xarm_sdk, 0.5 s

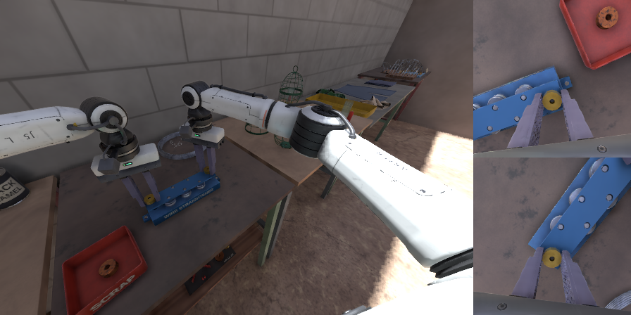R 586 -70 926, 0 0 -100, 66 75 0, 29. L 515 117 925, 0 0 -100, -14 99 0, 30. Base. Camera 151 -29 1307, 75 -26 -61, -33 -94 0
right.set_servo_cartesian([585.7, -69.6, 925.6, 180.0, -0.3, 138.6])
right.set_gripper_position(195)
left.set_servo_cartesian([514.7, 117.4, 924.8, -179.9, 0.0, -171.9])
left.set_gripper_position(197)
base.move(0.0, 0.0, 0.0)

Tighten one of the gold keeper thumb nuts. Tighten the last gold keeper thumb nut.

right.set_servo_cartesian([586.9, -69.8, 924.4, 180.2, 0.2, 92.0])
right.set_gripper_position(295)
left.set_servo_cartesian([515.0, 118.6, 923.7, -179.9, 0.0, -218.6])
left.set_gripper_position(297)
base.move(0.1, 0.0, 0.0)
